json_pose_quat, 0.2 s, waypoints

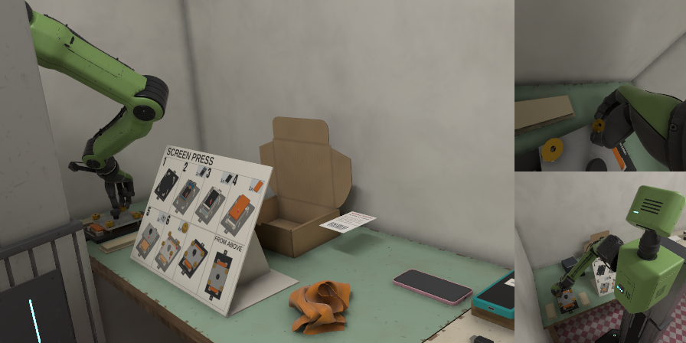R 271 -489 49, 1 -1 -100, 49 -87 1, 25, tips 15 27 124, 23 66 126, 6 67 126, -10 40 62. Base. Camera -1096 345 528, 66 -70 -26, -74 -66 -10
{"arm": {"position": [0.271, -0.489, 0.049], "rotation": [0.006, 0.968, 0.251, 0.002], "gripper": 0.025, "thumb": [0.015, 0.027, 0.124], "index": [0.023, 0.066, 0.126], "middle": [0.006, 0.067, 0.126], "ring": [-0.010, 0.040, 0.062]}, "base": [0.000, 0.000, 0.000]}

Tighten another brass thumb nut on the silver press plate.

{"arm": {"position": [0.272, -0.489, 0.049], "rotation": [0.005, 0.968, 0.251, 0.001], "gripper": 0.005, "thumb": [0.015, 0.032, 0.124], "index": [0.023, 0.060, 0.126], "middle": [0.006, 0.063, 0.125], "ring": [-0.010, 0.040, 0.066]}}
